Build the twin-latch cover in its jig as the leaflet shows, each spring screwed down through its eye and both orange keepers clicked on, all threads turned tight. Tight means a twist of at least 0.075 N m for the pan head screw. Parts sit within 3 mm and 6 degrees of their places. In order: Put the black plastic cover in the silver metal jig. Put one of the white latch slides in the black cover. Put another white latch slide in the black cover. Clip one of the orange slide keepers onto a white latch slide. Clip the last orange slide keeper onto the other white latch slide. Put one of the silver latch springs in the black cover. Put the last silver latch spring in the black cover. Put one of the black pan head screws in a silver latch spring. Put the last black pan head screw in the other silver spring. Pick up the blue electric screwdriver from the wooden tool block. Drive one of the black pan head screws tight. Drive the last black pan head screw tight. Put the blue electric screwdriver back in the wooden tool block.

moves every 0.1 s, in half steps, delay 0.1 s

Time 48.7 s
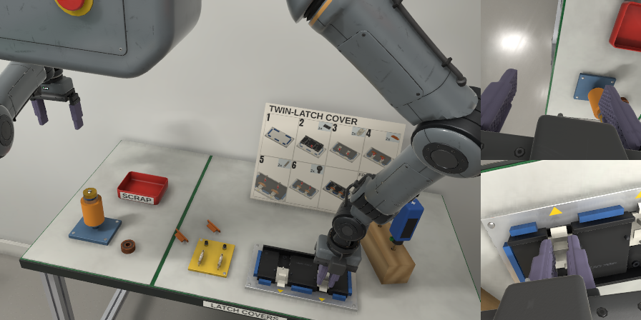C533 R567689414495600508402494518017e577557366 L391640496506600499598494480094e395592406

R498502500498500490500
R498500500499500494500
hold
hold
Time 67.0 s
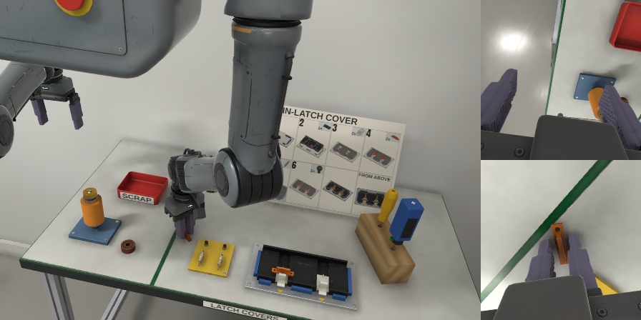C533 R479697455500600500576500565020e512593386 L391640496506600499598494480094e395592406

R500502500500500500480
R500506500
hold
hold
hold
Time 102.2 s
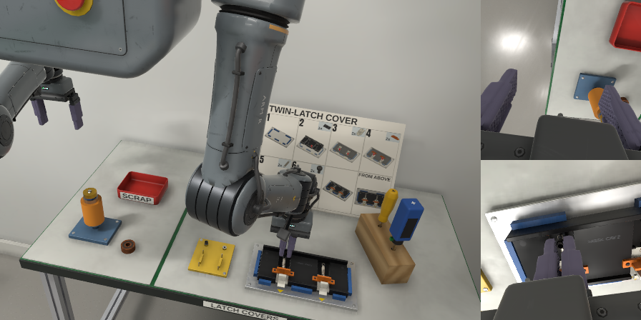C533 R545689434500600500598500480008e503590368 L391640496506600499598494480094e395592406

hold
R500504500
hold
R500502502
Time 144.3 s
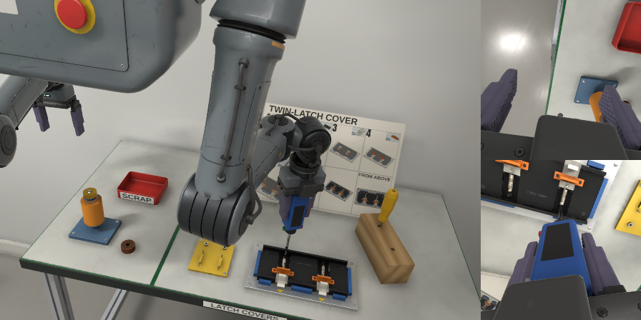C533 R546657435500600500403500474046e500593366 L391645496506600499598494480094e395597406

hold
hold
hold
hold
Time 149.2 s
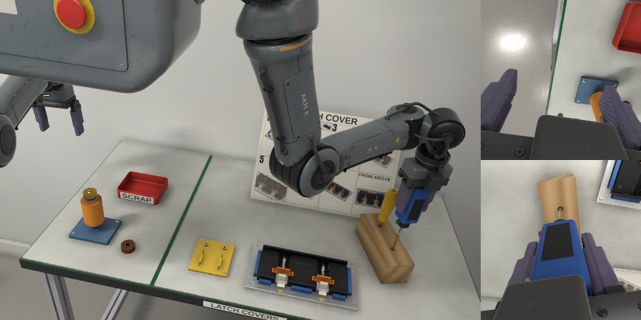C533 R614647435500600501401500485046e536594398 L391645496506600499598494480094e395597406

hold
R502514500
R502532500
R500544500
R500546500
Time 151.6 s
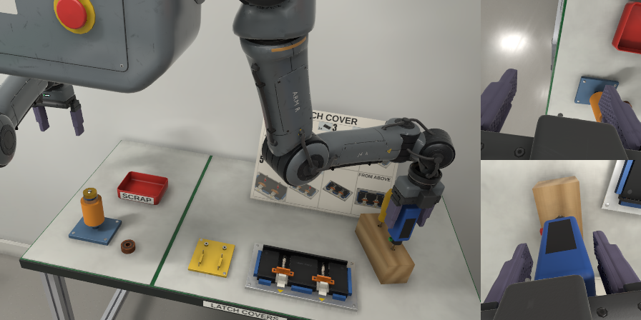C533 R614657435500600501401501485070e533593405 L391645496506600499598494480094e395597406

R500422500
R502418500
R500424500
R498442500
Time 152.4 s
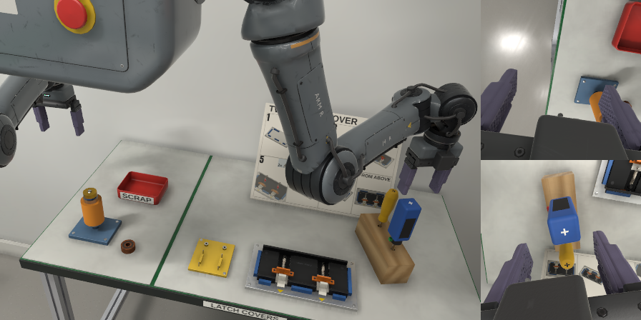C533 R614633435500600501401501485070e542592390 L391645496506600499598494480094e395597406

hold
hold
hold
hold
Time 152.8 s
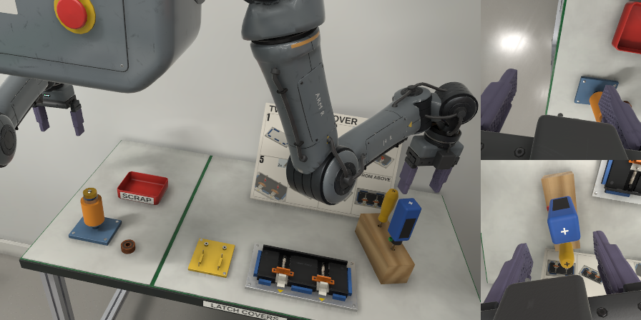C533 R614632435500600501401500485070e543592390 L391645496506600499598494480094e395597406

hold
hold
hold
hold
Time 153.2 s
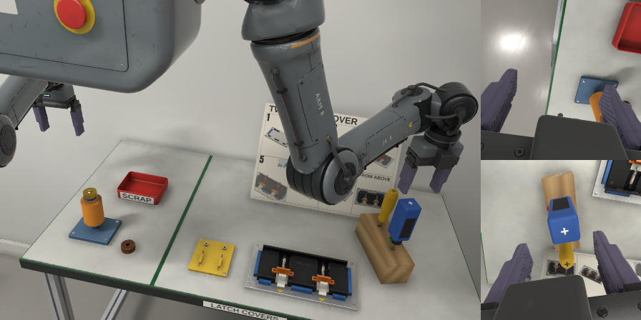C533 R614632435500600501401500485070e543592390 L391645496506600499598494480094e395597406

done
